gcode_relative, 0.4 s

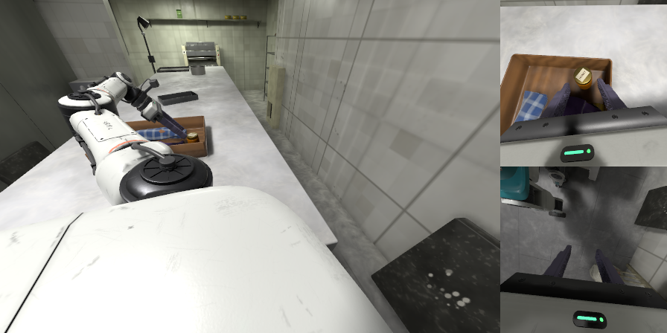R 320 -275 130, 0 0 -100, 100 0 0, 61. L 17 828 105, 58 9 -81, 15 -99 0, 68. Base. Head 72 38. Camera 96 82 443, 24 75 -62, 95 -31 0

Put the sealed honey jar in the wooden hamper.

T2 G91 G1 X-18.6 Y-6.8 Z30.0 A0.8 B6.6 C-1.2 S74.3
